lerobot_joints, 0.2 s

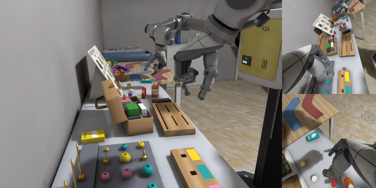R joints 62 92 -63 122 -100 90 30, 482 -414 117, 66 -6 -75, -70 -41 -58, 34, tips 13 16 134, 16 85 135, 7 47 80, -11 43 72. L joints 112 97 -108 132 115 -41 -14, 504 287 204, 0 0 -100, -50 87 0, 13, tips 15 -30 134, 16 -71 136, 7 -47 79, -11 -43 71. Torso joints 630. Base. Camera 698 730 354, -13 -94 -31, -99 15 -3
{"right_j1.pos": 62.3, "right_j2.pos": 91.7, "right_j3.pos": -62.7, "right_j4.pos": 122.1, "right_j5.pos": -100.0, "right_j6.pos": 89.9, "right_j7.pos": 29.6, "right_grip.pos": 32, "right_thumb_x.pos": 13.0, "right_thumb_y.pos": 16.3, "right_thumb_z.pos": 134.0, "right_index_x.pos": 16.2, "right_index_y.pos": 85.2, "right_index_z.pos": 135.4, "right_middle_x.pos": 6.5, "right_middle_y.pos": 46.9, "right_middle_z.pos": 80.2, "right_ring_x.pos": -10.7, "right_ring_y.pos": 43.5, "right_ring_z.pos": 71.8, "left_j1.pos": 112.4, "left_j2.pos": 97.2, "left_j3.pos": -107.7, "left_j4.pos": 132.4, "left_j5.pos": 114.6, "left_j6.pos": -40.8, "left_j7.pos": -13.8, "left_grip.pos": 12, "left_thumb_x.pos": 15.2, "left_thumb_y.pos": -30.0, "left_thumb_z.pos": 134.1, "left_index_x.pos": 16.3, "left_index_y.pos": -71.1, "left_index_z.pos": 135.5, "left_middle_x.pos": 7.1, "left_middle_y.pos": -47.1, "left_middle_z.pos": 79.5, "left_ring_x.pos": -10.7, "left_ring_y.pos": -43.2, "left_ring_z.pos": 71.1, "t1.pos": 629.9, "forward.pos": 0.0, "left.pos": 0.0, "turn_left.pos": 0.0}

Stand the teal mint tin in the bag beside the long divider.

{"right_j1.pos": 59.4, "right_j2.pos": 96.9, "right_j3.pos": -64.9, "right_j4.pos": 123.5, "right_j5.pos": -108.0, "right_j6.pos": 89.4, "right_j7.pos": 17.6, "right_grip.pos": 33, "right_thumb_x.pos": 12.8, "right_thumb_y.pos": 16.2, "right_thumb_z.pos": 133.9, "right_index_x.pos": 16.1, "right_index_y.pos": 85.9, "right_index_z.pos": 135.4, "right_middle_x.pos": 6.5, "right_middle_y.pos": 47.6, "right_middle_z.pos": 80.2, "right_ring_x.pos": -10.7, "right_ring_y.pos": 43.3, "right_ring_z.pos": 72.1, "left_j1.pos": 112.4, "left_j2.pos": 97.2, "left_j3.pos": -107.7, "left_j4.pos": 132.4, "left_j5.pos": 114.5, "left_j6.pos": -40.8, "left_j7.pos": -13.8, "left_grip.pos": 13, "left_thumb_x.pos": 14.9, "left_thumb_y.pos": -29.6, "left_thumb_z.pos": 134.1, "left_index_x.pos": 16.0, "left_index_y.pos": -71.6, "left_index_z.pos": 135.4, "left_middle_x.pos": 7.1, "left_middle_y.pos": -47.2, "left_middle_z.pos": 79.7, "left_ring_x.pos": -11.3, "left_ring_y.pos": -43.1, "left_ring_z.pos": 71.1, "t1.pos": 629.9, "forward.pos": 0.0, "left.pos": 0.0, "turn_left.pos": 0.0}
